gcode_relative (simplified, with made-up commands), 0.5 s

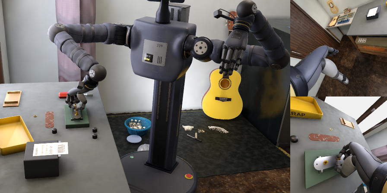R 466 -209 37, 0 0 -100, 3 -100 0, 2, tips 17 34 106, 18 57 109, 7 45 63, -10 43 56, -22 42 51. L 374 410 346, 0 0 -100, -100 0 0, 96, tips 15 12 123, 21 -106 124, 4 -106 125, -13 -107 122, -28 -104 102. Camera 1607 669 740, -83 -39 -40, -45 89 6

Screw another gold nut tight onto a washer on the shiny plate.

T1 G91 G1 X1.4 Y0.0 Z-0.9 A0.3 B0.0 C42.0 S8.0
T1 M100 (thumb) -0.1 -7.3 1.2
T1 M100 (index) -2.0 8.2 2.2
T1 M100 (ring) 0.0 -1.8 -0.1
T2 G91 G1 X0.1 Y-0.1 Z0.0
